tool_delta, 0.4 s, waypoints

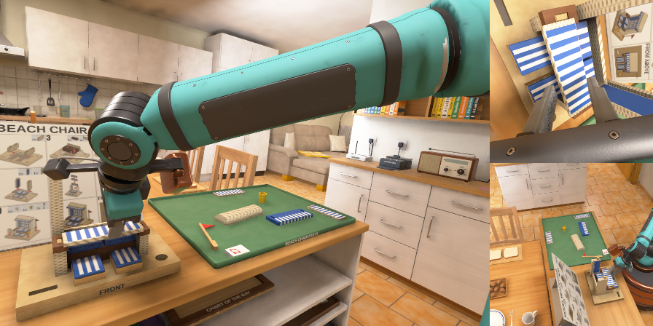R -228 217 460, -35 81 46, -49 -58 65, 40. Base. Camera 1136, 2 18 98, 100 -9 0

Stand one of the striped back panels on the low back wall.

R503497508491501500500 B500500500
